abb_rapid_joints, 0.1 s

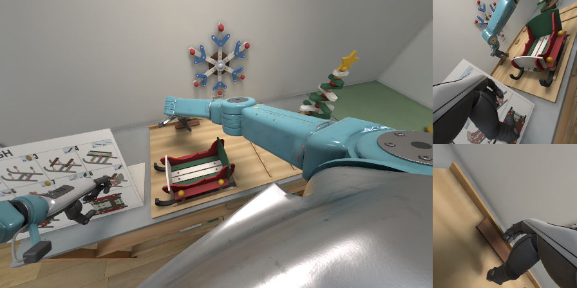R joints 71 10 -82 38 31 -65 57, 657 -241 54, -11 -28 -95, 94 -34 -1, 72, tips 15 3 124, 24 91 125, 6 90 125. L joints 69 61 -79 130 57 -55 28, 398 157 166, 0 -1 -100, -70 71 0, 27, tips 16 -18 107, 16 -76 108, 6 -43 74. Torso joints 366. Base. Head -35 52. Camera 111 -43 595, 51 -35 -79, -57 -82 0
T_ROB_R: MoveAbsJ [71.4,10.5,-81.6,38.1,31.1,-65.2,57.0], vmax, fine, tool0;
T_ROB_R: g_MoveTo 72.5;
T_ROB_R: Set_thumb [15.1,3.2,124.5];
T_ROB_R: Set_index [23.8,91.0,125.0];
T_ROB_R: Set_middle [6.5,90.3,124.9];
T_ROB_L: MoveAbsJ [68.9,61.1,-79.2,129.9,56.8,-54.7,28.2], vmax, fine, tool0;
T_ROB_L: g_MoveTo 26.9;
T_ROB_L: Set_thumb [16.5,-18.0,106.5];
T_ROB_L: Set_index [16.5,-76.4,107.9];
T_ROB_L: Set_middle [6.1,-43.4,74.0];
Set_torso [365.6];
Set_base [0.0,0.0,0.0];
Set_head [-34.8,52.0];

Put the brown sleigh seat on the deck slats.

T_ROB_R: MoveAbsJ [71.3,9.8,-81.5,36.0,31.1,-63.9,56.3], vmax, fine, tool0;
T_ROB_R: Set_thumb [15.2,3.1,124.3];
T_ROB_R: Set_index [23.8,91.2,125.0];
T_ROB_R: Set_middle [6.5,90.5,124.9];
T_ROB_L: Set_thumb [16.2,-17.6,107.2];
T_ROB_L: Set_index [15.7,-76.8,107.9];
T_ROB_L: Set_middle [6.1,-43.5,74.1];
Set_base [-0.3,0.1,0.0];
